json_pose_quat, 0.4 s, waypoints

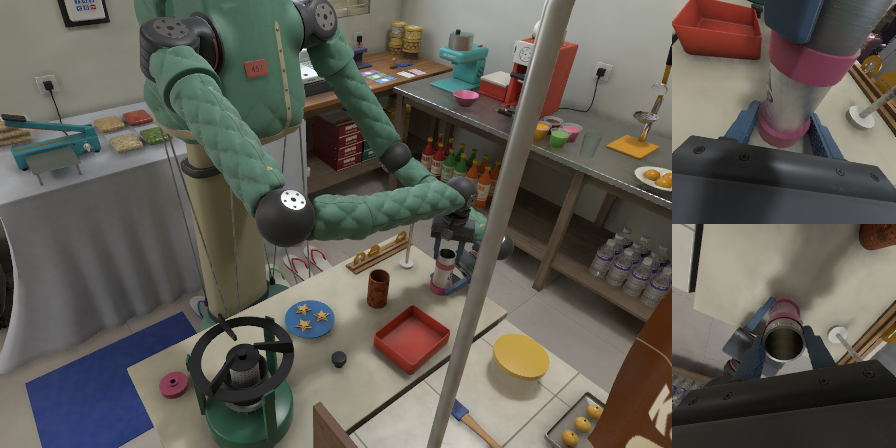R 725 150 127, 0 0 -100, -87 -50 -1, 50. L 725 151 20, -36 -84 -40, -92 39 1, 62. Camera 1150 -812 956, -53 61 -59, 74 67 2
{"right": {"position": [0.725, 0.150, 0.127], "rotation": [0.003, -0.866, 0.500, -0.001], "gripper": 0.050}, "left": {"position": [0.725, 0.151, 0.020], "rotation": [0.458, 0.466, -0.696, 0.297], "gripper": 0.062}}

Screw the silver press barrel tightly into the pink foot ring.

{"right": {"position": [0.724, 0.150, 0.127], "rotation": [0.002, -0.864, 0.504, 0.000], "gripper": 0.065}, "left": {"position": [0.726, 0.151, 0.019], "rotation": [0.456, 0.470, -0.694, 0.299], "gripper": 0.053}}
